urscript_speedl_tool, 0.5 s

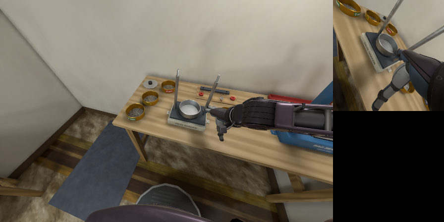R 185 390 251, -1 100 -4, -24 3 97, 81, tips 12 -30 91, 18 108 91, 3 109 92, -10 109 89, -26 104 72. Base. Head 11 50. Camera 490, 0 76 65, 100 0 0

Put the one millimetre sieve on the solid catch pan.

speedl(in_tool([-0.192, 0.076, 0.050, 0.00, -0.02, 0.01]), a=5)
rq_move(0)
set_thumb([0.000, 0.000, 0.000])
set_index([0.000, 0.000, 0.000])
set_middle([0.000, 0.000, 0.000])
set_ring([0.000, 0.000, 0.000])
set_little([0.000, 0.000, 0.000])
set_base([0.000, 0.000, 0.000])
set_head([0.00, 0.00])
